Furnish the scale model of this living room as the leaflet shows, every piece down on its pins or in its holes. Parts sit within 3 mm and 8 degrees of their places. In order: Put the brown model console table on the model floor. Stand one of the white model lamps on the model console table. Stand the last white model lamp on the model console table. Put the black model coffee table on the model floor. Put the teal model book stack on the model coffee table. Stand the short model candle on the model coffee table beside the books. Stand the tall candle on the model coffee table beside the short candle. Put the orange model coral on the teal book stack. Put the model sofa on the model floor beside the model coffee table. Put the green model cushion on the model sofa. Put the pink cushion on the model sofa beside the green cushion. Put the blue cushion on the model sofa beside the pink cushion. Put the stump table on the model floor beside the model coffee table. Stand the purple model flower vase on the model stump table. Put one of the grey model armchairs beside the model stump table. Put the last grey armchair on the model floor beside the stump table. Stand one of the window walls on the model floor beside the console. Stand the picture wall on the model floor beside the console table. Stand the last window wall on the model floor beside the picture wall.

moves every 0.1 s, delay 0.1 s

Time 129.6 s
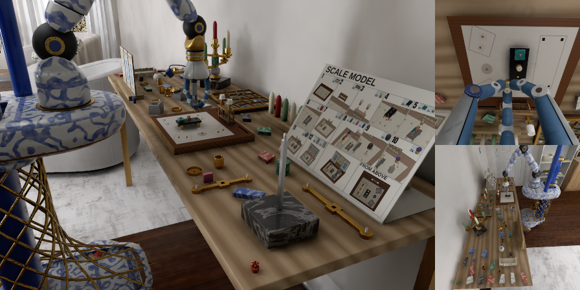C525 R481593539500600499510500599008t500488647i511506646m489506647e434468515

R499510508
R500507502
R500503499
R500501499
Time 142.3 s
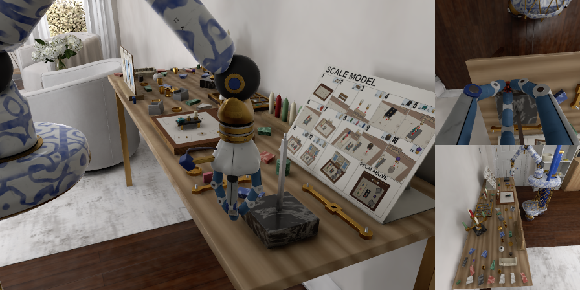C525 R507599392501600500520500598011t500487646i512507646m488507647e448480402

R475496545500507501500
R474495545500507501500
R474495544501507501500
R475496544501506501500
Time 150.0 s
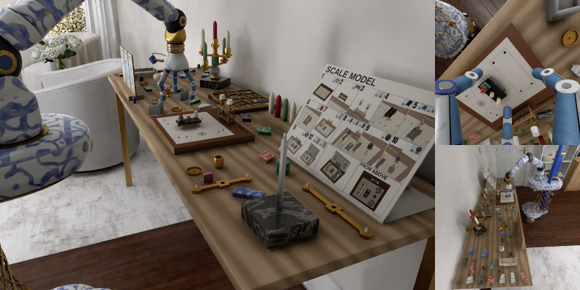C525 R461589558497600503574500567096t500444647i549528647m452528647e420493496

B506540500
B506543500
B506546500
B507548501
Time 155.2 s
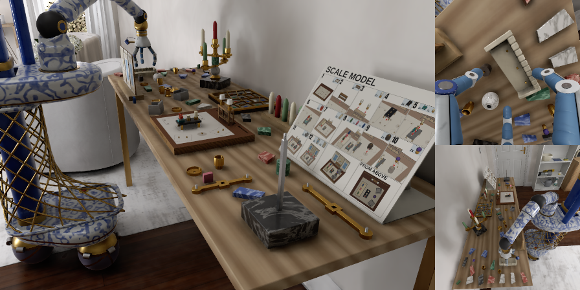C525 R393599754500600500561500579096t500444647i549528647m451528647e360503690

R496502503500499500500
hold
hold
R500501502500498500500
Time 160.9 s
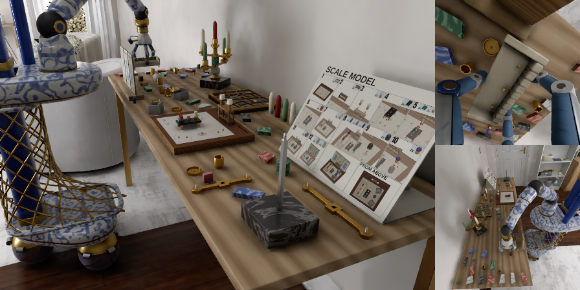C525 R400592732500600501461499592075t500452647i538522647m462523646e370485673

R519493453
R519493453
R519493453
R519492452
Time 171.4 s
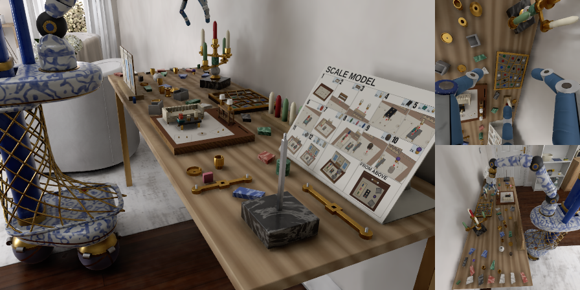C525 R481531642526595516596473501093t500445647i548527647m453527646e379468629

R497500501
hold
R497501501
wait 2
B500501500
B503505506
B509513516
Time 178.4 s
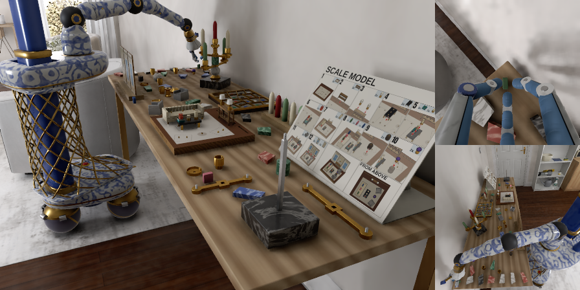C525 R467606823524586546570517431020t500481646i516509646m485509646e387524755

R500520500i502501501
R500516499t500497501
R500511499
hold
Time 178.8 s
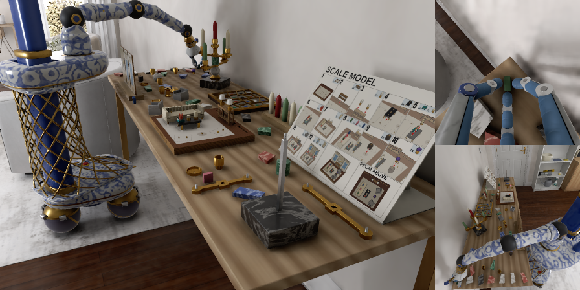C525 R466614823524586546571517431022t500481647i516509646m484509646e388530754

hold
R500501500
hold
Rt500503500i498499500m502499500
R500502501t500505500i496498500m504498500
hold
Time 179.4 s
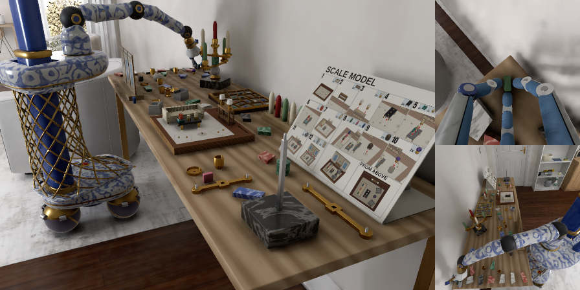C525 R466615823524586546571517431021t500482646i516510647m484509647e388530754

Rt500505500i496497500m504498500
Rt500502499i498498499m503498499
Rt500503499i496497498m504498498
Rt500504499i495497498m505497498
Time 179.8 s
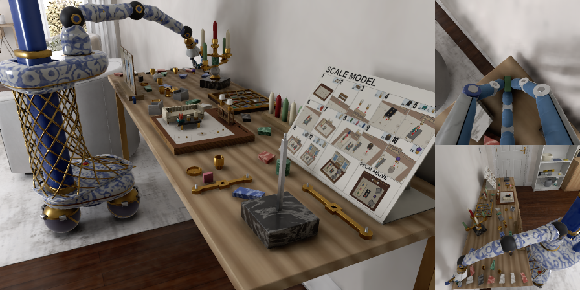C525 R466615823524586546571517431014t500486647i513508647m487508647e388531754

Rt500504499
hold
hold
Rm503498498
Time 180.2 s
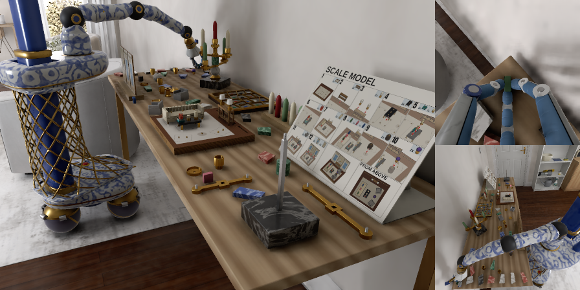C525 R466615823524586546571517431012t500486647i513507647m488507646e388531754

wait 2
R501499500
R501495500
R500487500
R499479500
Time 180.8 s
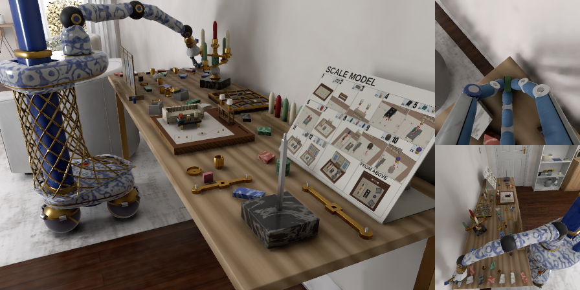C525 R466613823524586546571517431012t500486647i512508647m488507646e388530754

R498474497499498500500
R497472495498496499500
R494477491496493499500
R490484487494489499500
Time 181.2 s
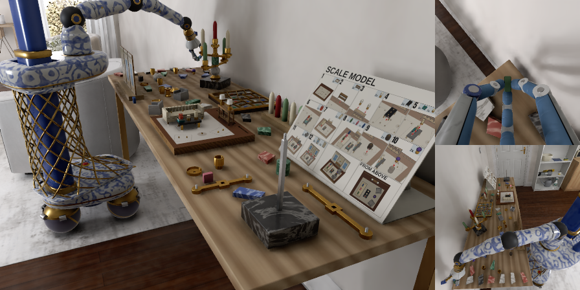C525 R465601822523586545574515434012t500486647i512508647m488507646e387520754

R488490484493486498500
R486494482492485498500
R485496481492485499500
R485496481492484499500
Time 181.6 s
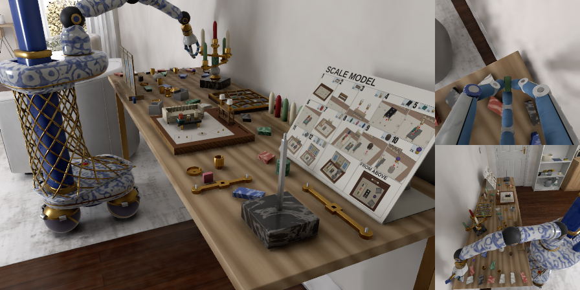C525 R459597814516590540586506450012t500486647i512508647m488507646e385510752

R486496481492483499500
R486496481493483499500t500504498i496496498m502499499
R486496481494483500500
R485496481494483500500
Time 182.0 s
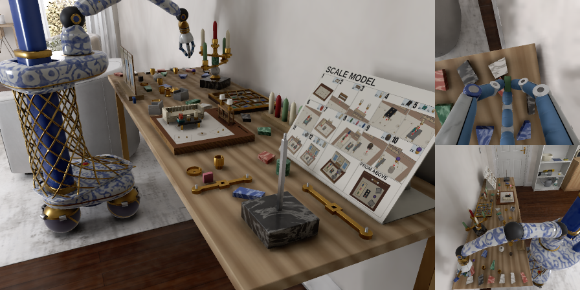C525 R452595806509594533596500474012t500486647i512507647m488507646e383503749

R485496481494483501500
R486496481494483501500
R486496481494483501500
R486496482495483501500e494489497
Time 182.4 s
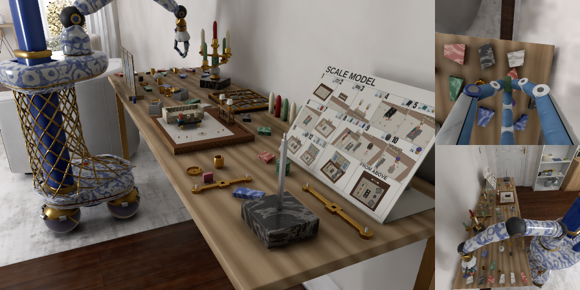C525 R446593797501597526600499500012t500486647i512507647m488507646e382497746

R486496482495483502500
R485496481495483502500
R486496480496483502500
R486496481497483503500
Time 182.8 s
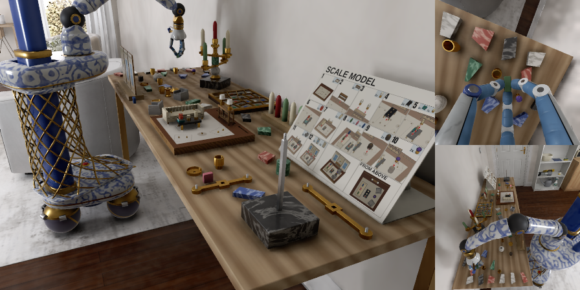C525 R439591789493598518597502526012t500486647i512507647m488507646e380492744

R485496482497482504500
R486496481497482503500
R486496481497483503500
R486496482497483504500
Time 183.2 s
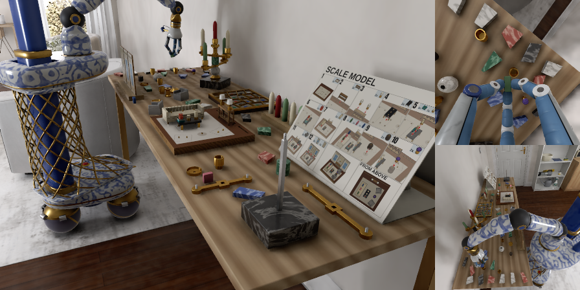C525 R432589780485598511586507551012t500486647i512507647m488507646e379488741

R486496481498483505500
R486496481498483505500
R485496482499483505500
R485497481499483505500
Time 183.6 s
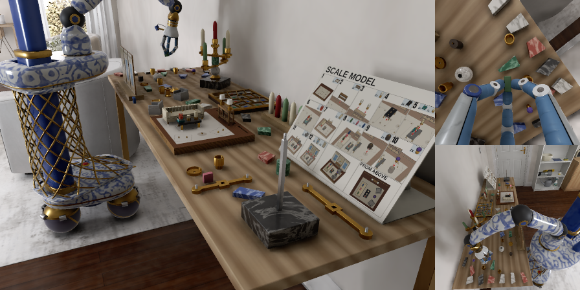C525 R425586772477597503569514571012t500486647i512507647m488507646e378485737

R486497481499483506500
R486496482499483506500
R486496481500483506500
R486496481501483507500
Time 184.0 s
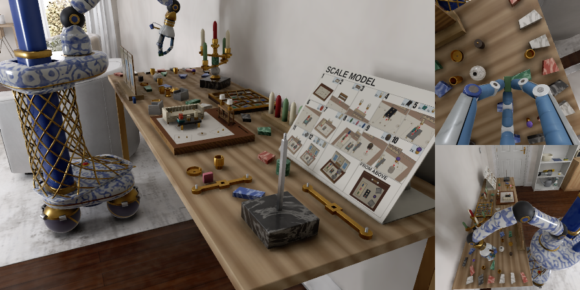C525 R418584763469595495546519587012t500486647i512507647m488507646e378482734

R485497481501483507500
R486497482500484507500
R487496483500486507500
R490498486501488506500
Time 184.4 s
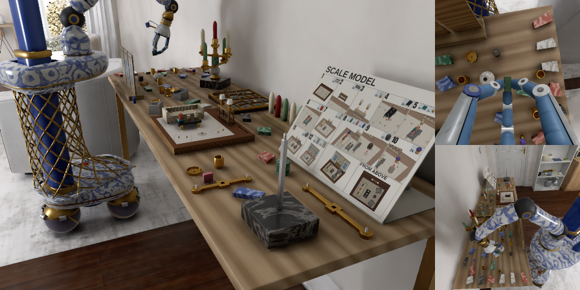C525 R411582755462592488520521596012t500486647i512507647m488507646e377479731

R493499490501492504500
R495500494500495503500
R497500497
hold
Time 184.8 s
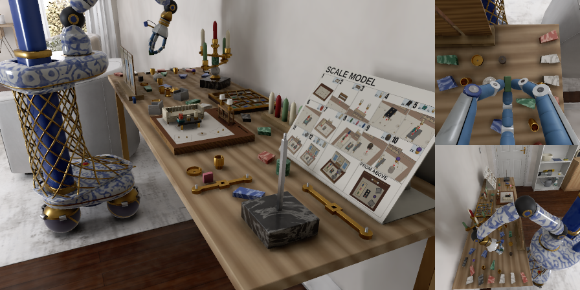C525 R408581751458589484508521597012t500486647i512507647m488507646e377478729

hold
hold
B499499500
B498497500
B496495499
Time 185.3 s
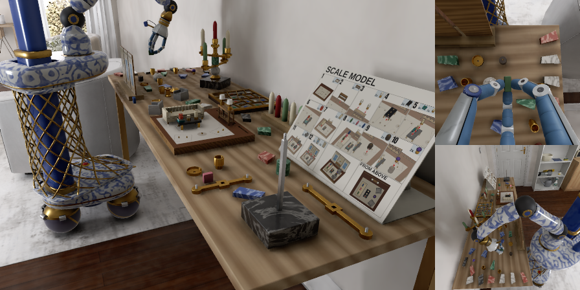C525 R408581750458589484508521597012t500486647i512507647m488507646e377478729

B494492498
B492489498
B491486497
B489484497
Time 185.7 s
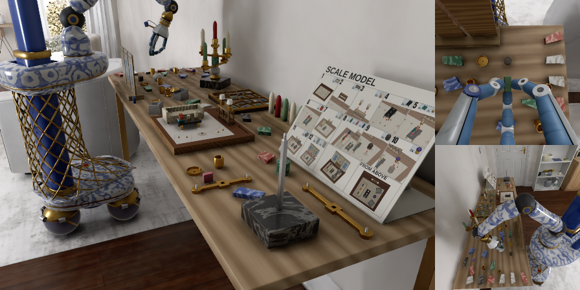C525 R410581745458589484509521597012t500486647i512507647m488507646e378478724

B487481497
R500501500 B484479496
B482476495
B481474495
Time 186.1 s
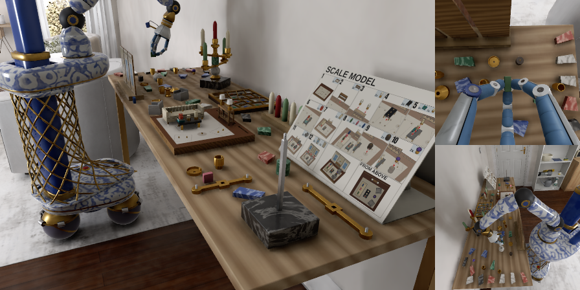C525 R414581734458589485510521597012t500486647i512507647m488507646e382478714

B480472495
B479470494
B477468494
B476467493
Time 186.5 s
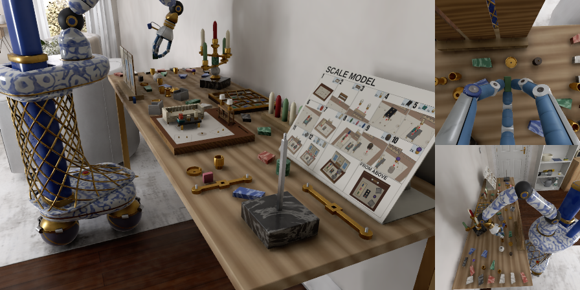C525 R420581717458589486512521597012t500486647i512507647m488507646e387479698

B475465493
B474463493
B472461493
B472461493
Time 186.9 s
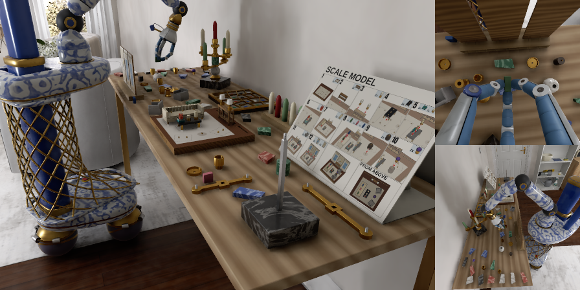C525 R428582695457589487514521597012t500486647i512507647m488507646e393478678

B471460491
B469463490
B470460493
B470457492
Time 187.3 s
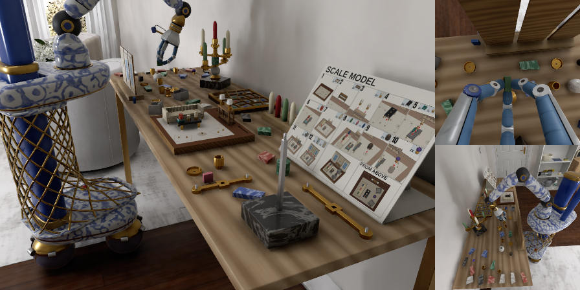C525 R433581672457589488516521596012t500486647i512507647m488507646e398478657

B470457492
B470457492
B470457492
B470458492
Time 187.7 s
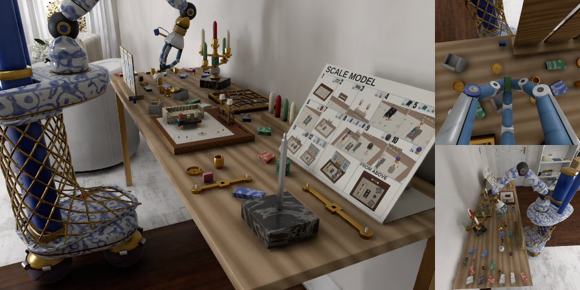C525 R440581646457589489519521596012t500486647i512507647m488507646e405478633

B470459493
B471460493
B471460492
B472461492
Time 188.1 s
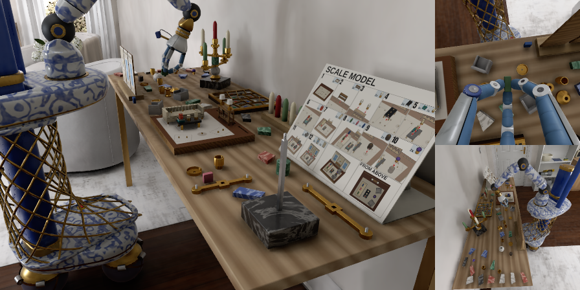C525 R446581621456589490521521596012t500486647i512507647m488507646e410478609

B474463493
B475466494
B475465493
B476467494
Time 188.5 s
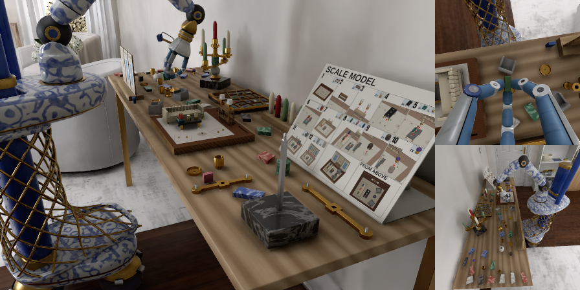C525 R451581599456589491523521595012t500486647i512507647m488507646e415478585

B478470495
B480472494
B481473494
B483476495
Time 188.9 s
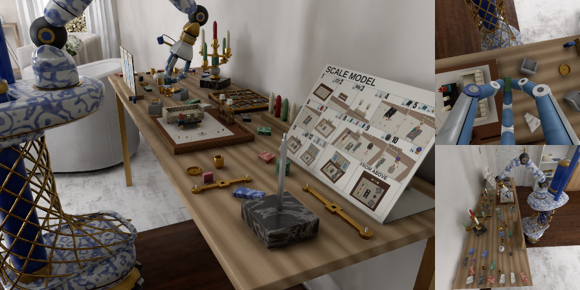C525 R454581581456589492525521595012t500486647i512507647m488507646e419478567

B484478496
B486481497
B488483497
B490486497
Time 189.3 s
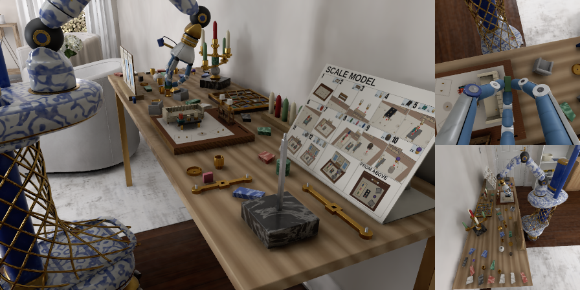C525 R456581568456589492526521594012t500486647i512507647m488507646e421478554

B492488498
B494491498
B495494499
B497497499
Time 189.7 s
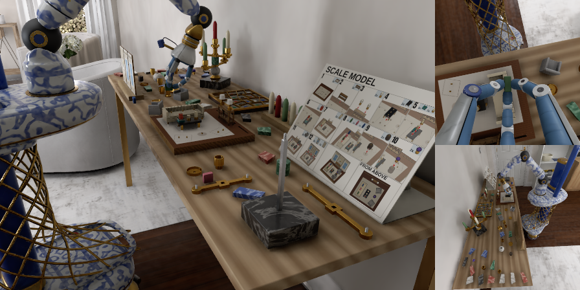C525 R457581562456589493527521594012t500486647i512507647m488507646e422478547

hold
hold
hold
hold
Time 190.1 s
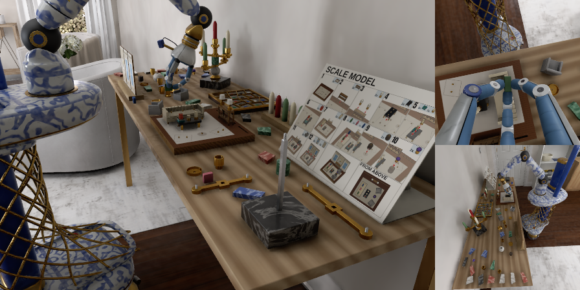C525 R457581561456589492527521594012t500486647i512507647m488507646e422478546

R501504498501497501500
R502508497501494502500
R503514495502492504500
R504519494503490505500
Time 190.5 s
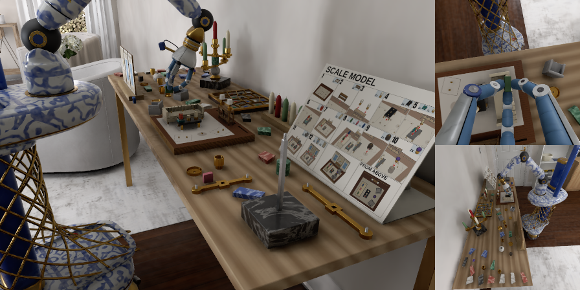C525 R458584560454588491520520596012t500486647i512507647m488507646e424480546

R504521494503491504500
R502522496502494503500
R500518498501497501500
R500512499500499500500
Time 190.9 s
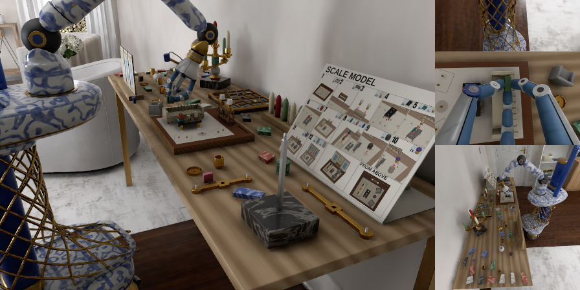C525 R459593558450586489508517598012t500486647i512507647m488507646e430487546

R500506500
hold
hold
hold
hold
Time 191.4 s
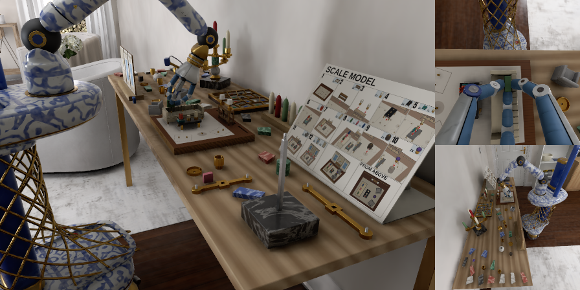C525 R459596558450586488507518598012t500486647i512507647m488507646e431489546

hold
R500499500
hold
R500499500
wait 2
R500502500
R500504500500499500500
R501507500
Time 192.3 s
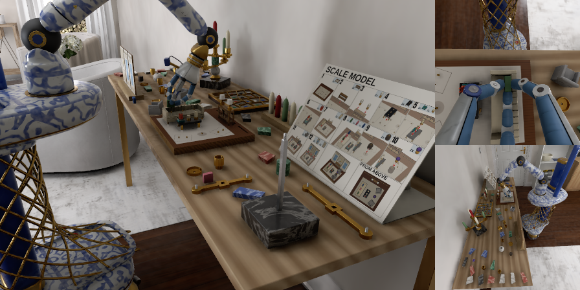C525 R459596558450586488507518598012t500486647i512507647m488507646e431489546

R501509500500499500500
R500509500
R500507500
R500505500
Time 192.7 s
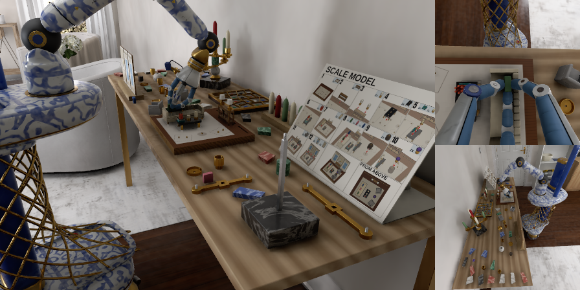C525 R459600558450586488506518598012t500486647i512507647m488507646e433492546

R500503500
R500502500
hold
hold
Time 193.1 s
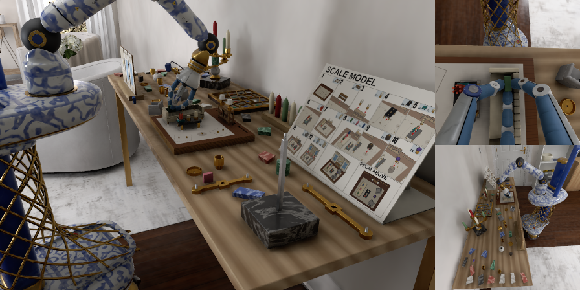C525 R459601558450586488506517598012t500486647i513507647m488507646e433492547

Rt500503499i496498498m501499500
Rt500501500i499499500
Rt500499500i501500500m499500500
Rt500499500i501501500m499501500
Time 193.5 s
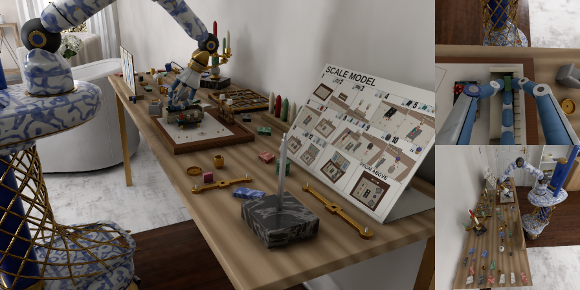C525 R460601558450586488506517598013t500486647i513507647m488507646e433493547

Rt500498500i502501500m498502500
Rt500498499i503502500m497502500
R499501500t500497500i503502501
Ri504503501
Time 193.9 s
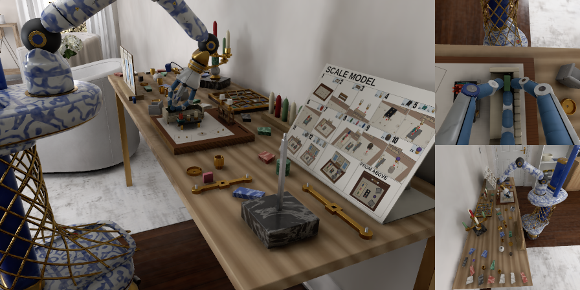C525 R460601558450586488506517598017t500483647i515507646m486508646e433493547

Rt500499500
Ri503503501
hold
hold
R500497500t500497500i503503501m497501500
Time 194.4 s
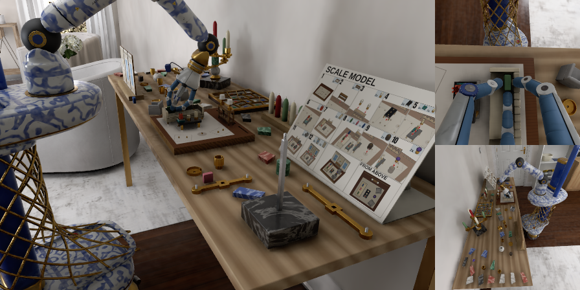C525 R459601558450586488506518598021t500482647i518509647m485509646e433493547

R500494500i503504501
R500487498500500499500i501501500m497502500
R501481495i499500499
R505478487500500498500i498499499
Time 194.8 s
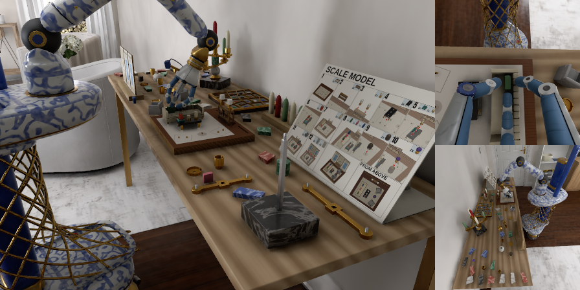C525 R459597558451586488506517598027t500479647i520512647m482510646e432490546

R508479477501501497500
R511484466501501495500
R515490457500501494500
R517494452501502493500
